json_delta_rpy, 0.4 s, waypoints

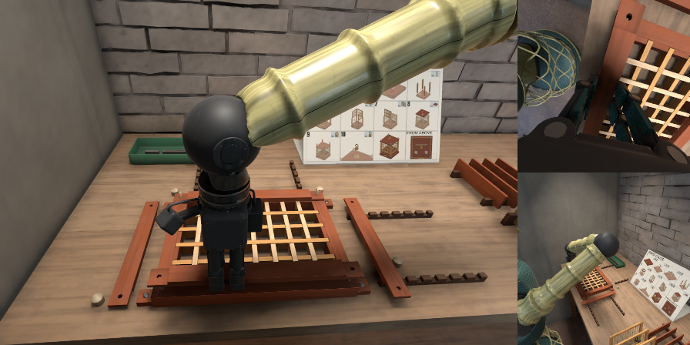R 474 127 72, 0 0 -100, 99 -13 0, 29. Camera 190 154 450, 80 -20 -57, -21 -98 4

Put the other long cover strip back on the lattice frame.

{"arm": {"position": {"x": -0.7, "y": 0.9, "z": -15.2}, "rotation": {"roll": -0.1, "pitch": 0.0, "yaw": 0.0}, "grip": 0.00}}
